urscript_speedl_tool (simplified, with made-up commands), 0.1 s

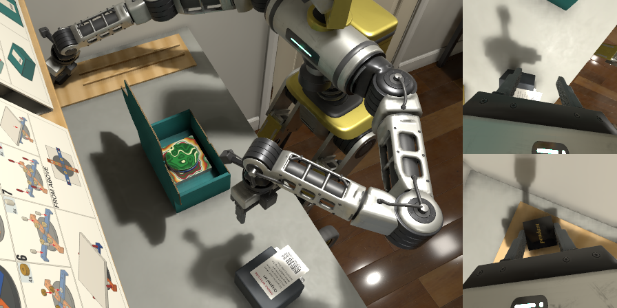R -544 1013 993, -44 86 24, 48 0 88, 54. L 67 885 450, -1 100 0, 79 1 61, 70. Base. Camera 1037, 1 83 56, 100 -2 0

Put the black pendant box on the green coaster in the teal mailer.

right: speedl(in_tool([0.019, 0.005, -0.127, 0.00, 0.00, 0.00]), a=5)
right: rq_move(143)
left: speedl(in_tool([0.000, 0.000, 0.000, 0.00, 0.00, 0.00]), a=5)
left: rq_move(92)
set_base([0.000, 0.000, 0.00])
